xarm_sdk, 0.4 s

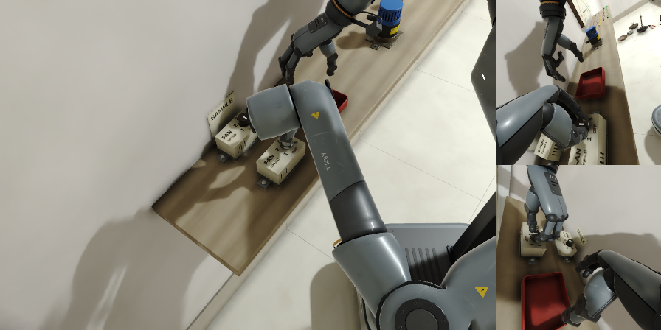R 423 -222 103, 0 -1 -100, 99 14 0, 74, tips 17 1 124, 28 92 125, 6 92 125, -13 40 67. L 478 -61 76, -1 -2 -100, 5 100 -2, 16, tips 17 -30 123, 25 -61 124, 6 -63 124, -14 -43 56. Base. Camera 476 476 737, 10 -58 -81, -99 -4 -9
right.set_servo_cartesian([423.2, -222.5, 103.1, -179.8, 0.5, 98.1])
right.set_gripper_position(660)
right.move_thumb(16.7, 1.0, 123.8)
right.move_index(27.7, 92.0, 124.6)
right.move_middle(5.6, 92.1, 124.6)
right.move_ring(-13.1, 39.9, 66.9)
left.set_servo_cartesian([477.6, -61.5, 75.7, -179.0, -0.5, 177.1])
left.set_gripper_position(139)
left.move_thumb(16.7, -29.9, 122.8)
left.move_index(24.8, -61.3, 124.1)
left.move_middle(5.6, -63.0, 124.2)
left.move_ring(-13.6, -43.1, 56.2)
base.move(0.0, 0.0, 0.0)

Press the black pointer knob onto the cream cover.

right.set_gripper_position(658)
right.move_thumb(16.8, 1.1, 123.8)
right.move_index(27.9, 92.2, 124.6)
right.move_middle(5.6, 91.6, 124.6)
right.move_ring(-13.1, 39.9, 67.0)
left.set_servo_cartesian([477.6, -61.6, 68.9, -179.1, -0.5, 177.1])
left.set_gripper_position(8)
left.move_thumb(20.6, -58.5, 111.0)
left.move_index(23.8, -46.4, 118.2)
left.move_middle(5.6, -48.8, 118.0)
left.move_ring(-13.4, -43.2, 56.3)
